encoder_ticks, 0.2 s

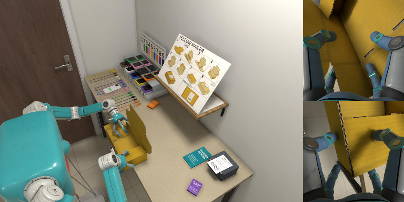R joints 45 45 -41 136 -132 91 -52, 402 -129 898, 45 33 -83, 64 -77 4, 77, tips 0 -45 123, 50 0 123, 0 46 123, -45 0 123. L joints 35 31 -20 100 -95 68 -152, 492 88 900, 16 -87 -47, -96 -2 -29, 76, tips 0 45 123, 45 0 123, 0 -45 123, -44 0 124. Torso joints 389. Base. Camera 242 -761 1900, 35 67 -65, 89 -46 0
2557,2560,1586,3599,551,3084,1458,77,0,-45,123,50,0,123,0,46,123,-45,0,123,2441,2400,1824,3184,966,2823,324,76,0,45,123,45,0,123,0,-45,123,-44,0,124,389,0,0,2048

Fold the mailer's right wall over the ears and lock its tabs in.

2563,2557,1582,3589,560,3088,1454,70,0,-41,123,50,0,123,0,41,123,-41,0,123,2433,2390,1823,3167,976,2820,302,61,0,45,123,45,0,123,0,-40,122,-65,0,121,388,0,0,2048
